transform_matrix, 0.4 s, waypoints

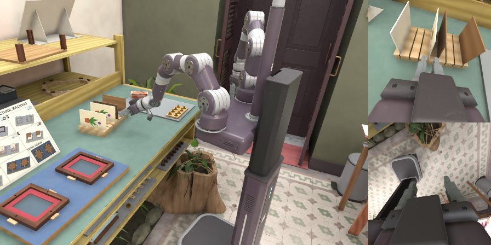R 224 -403 172, 0 -1 -100, -1 -100 1, 71. L 639 141 100, 81 30 -51, 34 -94 -2, 19. Base. Camera -408 1107 786, 49 -74 -46, -82 -57 6
right matrix: 1.000 -0.009 0.005 0.224 -0.008 -1.000 -0.008 -0.403 0.005 0.007 -1.000 0.172; gripper: 0.071
left matrix: 0.482 0.340 0.808 0.639 0.157 -0.940 0.302 0.141 0.862 -0.019 -0.507 0.100; gripper: 0.019
base: 0.000 0.000 0.000

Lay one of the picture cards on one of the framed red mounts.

right matrix: 1.000 -0.008 0.004 0.225 -0.008 -1.000 -0.008 -0.403 0.004 0.008 -1.000 0.172
left matrix: 0.484 0.332 0.809 0.684 0.160 -0.943 0.291 0.157 0.860 -0.012 -0.510 0.086
